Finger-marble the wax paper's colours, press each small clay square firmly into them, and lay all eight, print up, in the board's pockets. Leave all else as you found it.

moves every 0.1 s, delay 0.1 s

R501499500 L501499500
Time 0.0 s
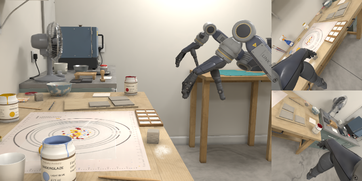C511 R576547686500600500406500535096t515488623i521606624m504606625r487607622l472604602e663541690 L556555497500600500594500465096t515512623i521394624m504394625r487393622l472396602e621561456

R501498500 L501498500
R501493500e499494500 L501493500e500494500
R501486499e500487500 L501486500e500487501
R501480499e500480500 L501480499e500481501
R502476500e499477500 L502476500e499477499
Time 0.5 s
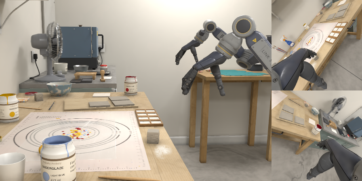C511 R576541686500600500406500535096t515488623i521606624m504606625r487607622l472604602e663535690 L556549497500600500594500465096t515512623i521394624m504394625r487393622l472396602e621555456

R501473500e498476500 L501473500e497474498
R501474500e498476500 L501474500e497475499
R501476500e499477500 L501476500e498477500
R501478500e500478500 L501478500e500478500
R501479500e500479500 L501479500e500479500
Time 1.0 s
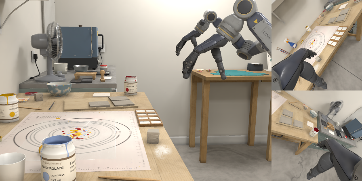C511 R576527686500600500406500535096t515488623i521606624m504606625r487607622l472604602e663522690 L556534497500600500594500465096t515512623i521394624m504394625r487393622l472396602e620542456

R502480500e500480500 L501480499e500480500
R502480500e500481500 L501480499e500481500
R501479500e499480500 L501479500e499480500
R501479499e499480500 L501479500e499480500
R501480499e500480500 L501480500e500480500
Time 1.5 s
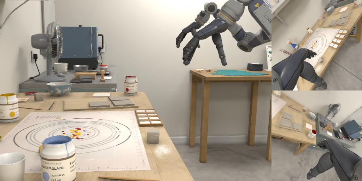C511 R576517686500600500406500535096t515488623i521606624m504606625r487607622l472604602e663511690 L556524497500600500594500465096t515512623i521394624m504394625r487393622l472396602e620531456

R501480500e500480500 L502480500e500481501
R501483500e501482499 L502483500e502483502
R501489500e501487499 L501489500e503488502
R501495500 L501495500
hold
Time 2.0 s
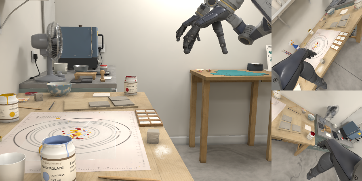C511 R576510686500600500406500535096t515488623i521606624m504606625r487607622l472604602e663503690 L556517497500600500594500465096t515512623i521394624m504394625r487393622l472396602e621523457

hold
hold
hold
hold
B503498504
B508495512
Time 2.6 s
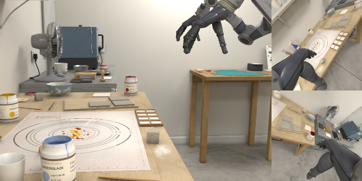C511 R576510686500600500406500535096t515488623i521606624m504606625r487607622l472604602e662503691 L556517497500600500594500465096t515512623i521394624m504394625r487393622l472396602e621523457

B514491522
B520487531
B526484539
R500501502 B532482546
B536479553
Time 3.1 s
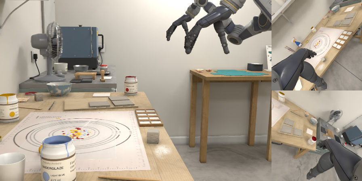C511 R552510683500600500403500523096t515488623i521606624m504606625r487607622l472604602e637503699 L556517493500600500597500477096t515512623i521394624m504394625r487393622l472396602e626523461

B540476560
B544475566
B548473570
B551472574
B553471578
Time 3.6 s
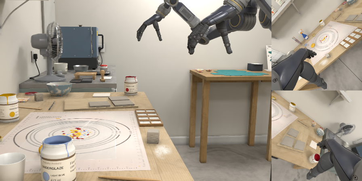C511 R511510672500600500400500501096t515488623i521606624m504606625r487607622l472604602e584503706 L558517487500600500600500500096t515512623i521394624m504394625r487393622l472396602e633523473

B554470580
B555469581
B556469581
B555470581
B553471579
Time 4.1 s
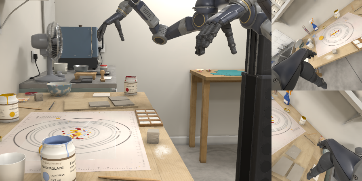C511 R461510641501600500404500470096t515488623i521606624m504606625r487607622l472604602e521503696 L561517480500600500595500530096t515512623i521394624m504394625r487393622l472396602e638523489

B551472576
B549472572
L503500499 B546474568
B542476562
B538478556
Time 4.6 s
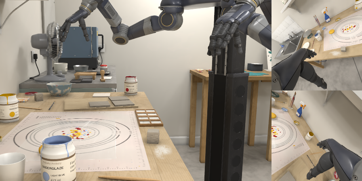C511 R426510601501600500416501445096t515488623i521606624m504606625r487607622l472604602e470503671 L566517474500600500584500555096t515512623i521394624m504394625r487393622l472396602e638523503

B533481549
B527484541
B522487533
B516489525
B510493516
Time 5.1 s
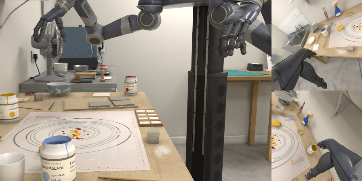C511 R411510574500600500426501432096t515488623i521606624m504606625r487607622l472604602e445503653 L570517471500600500574500568096t515512623i521394624m504394625r487393622l472396602e636523511

B505497507
hold
hold
hold
hold
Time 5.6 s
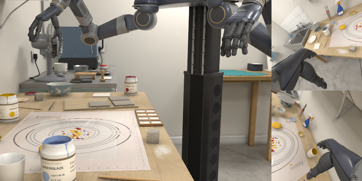C511 R410509571500600500428500431096t515488623i521606624m504606625r487607622l472604602e443503651 L571517470500600500572500569096t515512623i521394624m504394625r487393622l472396602e636523511

hold
hold
hold
hold
hold
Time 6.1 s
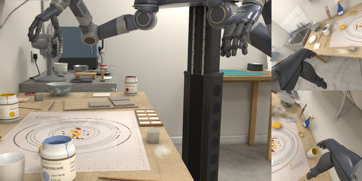C511 R409510571500600500428500431096t515488623i521606624m504606625r487607622l472604602e443503651 L571517470500600500572500569096t515512623i521394624m504394625r487393622l472396602e636523511

Rt511507502i500505498m500502500
Rt543533499i502515493m500510498r500506498l499501499
Rt559563483i504530481m500524494r498514495l496506496
Rt545585463i505529479m500538483r496528485l492513490
Rt501585453i504523479m500534480r496529480l491515487
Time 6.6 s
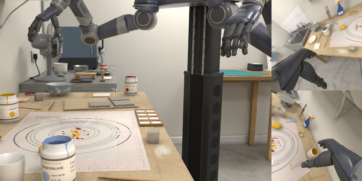C511 R409510571500600500428500431080t569531617i524628612m504624622r486617618l470606601e443503651 L571517470500600500572500569096t515512623i521394624m504394625r487393622l472396602e636523511

Rt483555467i502510489m501517488r497520484l492512488
Rt483524486i501503497m501508492r499507494l495507492
Rt491506498i498496505m500499501
Rt495491507i492469522m499473516r500486511l499500499
Rt490477511i491435528m499420514r503435517l503469514
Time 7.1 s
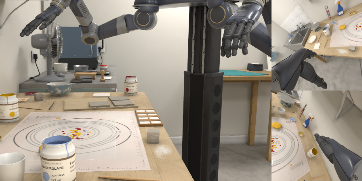C511 R409510571500600500428500431029t560600578i525638604m504649606r483641602l461619590e443503651 L571517470500600500572500569096t515512623i521394624m504394625r487393622l472396602e636523511

Rt481463509i494425519m502401476r506405487l512431503
Rt469456498i498443504m503427455r507421453l516426472
Rt473465493i499472497r504464450l511454456
Ri499490498l507487470
Rt494493497i500496499m500499494r500500492l503500488
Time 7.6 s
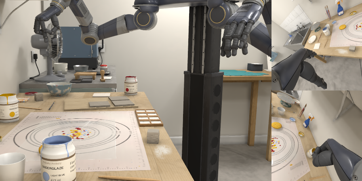C511 R409510571500600500428500431000t527548584i516554626m506543580r490540570l477538567e443503651 L571517470500600500572500569096t515512623i521394624m504394625r487393622l472396602e636523511

Rt497498498i501495498m500500495l501501496
Rl500501497
Li501500500m501500500r500516501l500505502
Ri500497499 Li502500500r500544493l502529507
Li502500500m502500500r502562465l506558491
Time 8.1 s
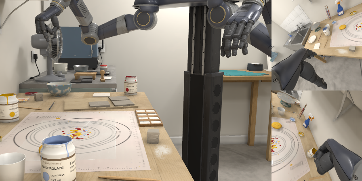C511 R409510571500600500428500431000t521544581i517548624m506543574r490540566l478539560e443503651 L571517470500600500572500569096t515512623i522395624m505394625r487413622l472405606e636523511

Ri500498500 Lr503548448l507558463
Lr502519457l505532455
Ri500502501 Lr501503481l501507467
Ll500500490
R501500501 L500500501t500498501i501503501m500502500r500501496l500500495
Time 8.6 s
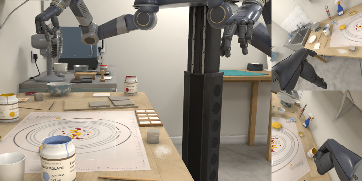C511 R409510571500600500428500431000t521544581i517547624m506543574r490540566l478539560e443503651 L571517470500600500572500569096t515512623i523394624m506394625r490460570l479461563e636523511

R504503498500499500500 L494502499499501501500t500497501i500505501r500500496
R508507493499497500500 L486505497498502503500t500499500i500503501
R513513486498494501500 L474510495496503505500t500498501m500502500
R518519481498492501500 L463514492495504506500m500502500
R522524478498490501500 L456516491494505507500
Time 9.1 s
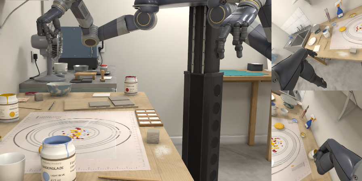C511 R415515565500600498433499426000t521544581i518548625m506543574r490540566l478539560e444508649 L560521468494600496575508566096t515509624i523398625m506397625r490460566l478461560e630528510

R524526476498489501500e505519493 L454517490494505508500e480517498
R525526475497489501500e505518493 L454518491494506508500
R526526475497489501500e506519491 L454518492493506507500
R525526475497489501500e507519490 L454519494494505506500
R525526474497489501500e507518489 L453520497495506505500
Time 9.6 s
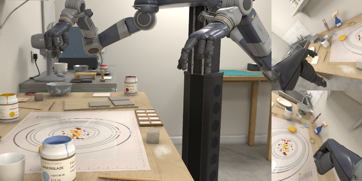C511 R426529552498600494449494414000t521544581i518548625m506543574r490540566l478539560e447519644 L536530463481597487579523557096t515509624i523398625m506397625r490460566l478461560e619537509

R525527475497489501500e507517489 L453521501497506503500
R525527475497489501500 L453522505498506502500
R525526475497489501500 L454523509499506500500
R525526474497489501500 L455523513500505498500
R525526474497489501500 L456523516501505496500
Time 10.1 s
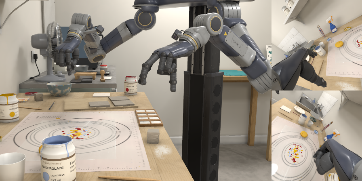C511 R441545535498599489470489405000t521544581i518548625m506543574r490540566l478539560e451528638 L508544466478597487585526546096t515509624i523398625m506397625r490460566l478461560e606540505

R525526475497489501500 L457524519502506495500
R524526475497489501500e506509487 L458524520503506495500e470493485
R525526475497489501500e505507486 L458523521503505495500e468491486
R525526475497489501500e506508484 L458523521502505494500
R524526475497489501500e506508483 L458524521502505494500
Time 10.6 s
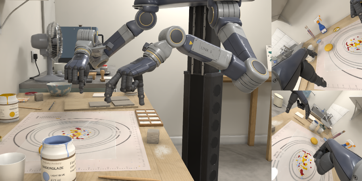C511 R452558522499599484488484402000t521544581i518548625m506543574r490540566l478539560e455533630 L487556476486599493591515539096t515509624i523398625m506397625r490460566l478461560e588537498

R521528478497490501500e507507485 L459525520503505494500
R518528483498492501500e507507488 L461526519503505495500
R514527488498495500500e507507491 L469527516502505496500
R509525492498497500500 L478527512501503498500
R506524495499498500500 L486527508501502499500
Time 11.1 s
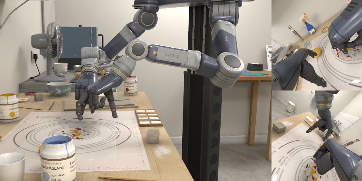C511 R462575511501598480504480402000t521544581i518548625m506543574r490540566l478539560e458537624 L466572486497600499595503530096t515509624i523398625m506397625r490460566l478461560e570533497

R505524497500498500500 L492528505
R503520499 L497524502500500500500
R502515500 L499519501
R501507500 L501511501
R500502501 L501503501
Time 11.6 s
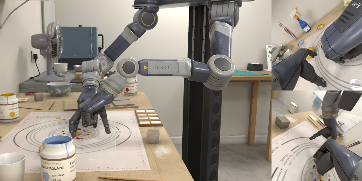C511 R463584510501598481506480402000t521544581i518548625m506543574r490540566l478539560e461540623 L463584487498600500596502529096t515509624i523398625m506397625r490460566l478461560e568536501

hold
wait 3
R501499501
R502498501 L502499501
hold
hold
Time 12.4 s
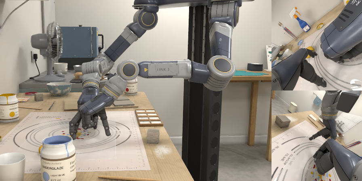C511 R463584510501598480505480402000t521544581i518548625m506543574r490540566l478539560e461540623 L464584487498600499596502529096t515509624i523398625m506397625r490460566l478461560e568536501

L501499501
hold
R501502501 L501502501
R500508501 L500508500
R500513501 L500512500
R501511501 L501510501
R501508501 L501507501
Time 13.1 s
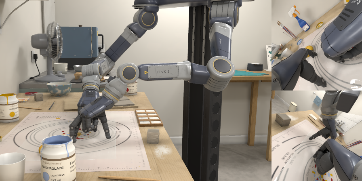C511 R463588510501598481505480402000t521544581i518548625m506543574r490540566l478539560e463541623 L463588487498600500596502530096t515509624i523398625m506397625r490460566l478461560e568538502

R501506501 L501506501
R501505501 L500505501
hold
hold
R501501500
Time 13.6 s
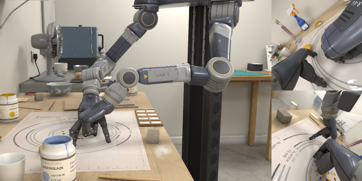C511 R463591510501598480505480402000t521544581i518547624m506543574r490540566l478539560e463541623 L463590487498600500596502529096t515509624i523398625m506397625r490460566l478461560e568538502

R501502500
R501503501i499501500
R501503501500500501500
Lt501499500
hold
R500502502 L501501500t501498501
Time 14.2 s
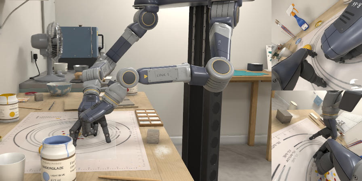C511 R463591510500598480506480402000t521544581i517546624m506543574r490540566l478539560e463542623 L463590487498600500596502529096t515509624i523398625m506397625r490460566l478461560e567538502

R499502504i499503501 L501503500
R497502506i499503501 L501505500
R491502510i499503501 L501506501
R486502515e496498511
R487502519i500498499e497499516
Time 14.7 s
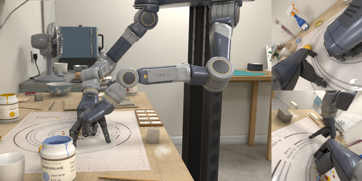C511 R461591513501598480506480402000t521544581i516552626m506543574r490540566l478539560e463542626 L463590487498600499596502529096t515510624i523398625m506398625r490460566l478461560e567538502

R491502521 Lt500497500
R494502522i501495498
R494502523i501494498 Lt500496501
R490502520i502489497 Lt500495501
R486502517i501493498
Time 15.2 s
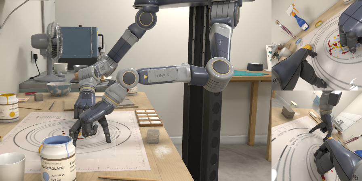C511 R456591525501598479505479402000t521544581i517550625m506543574r490540566l478539560e465543636 L463590487498600499596502529096t515510623i523398625m506397625r490460566l478461560e567538502

R483502516i501491497 Lt501494501m501500501
R483502516
R486502518i501494498
R490502521e502499515
R493502522e504499517 Lt500494501e500498498
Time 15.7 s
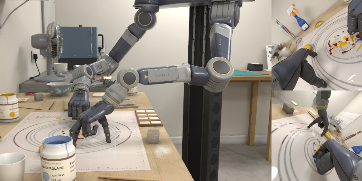C511 R450591533500598479505479402000t521544581i517549625m506543574r490540566l478539560e466543643 L463590487497600499595503530096t515510623i523398625m507397625r490460566l478461560e567538503

R493501522
R494498517
R497494507 Lm500501500
R506492483i500501501
R515492460i499503501 Lm500501500
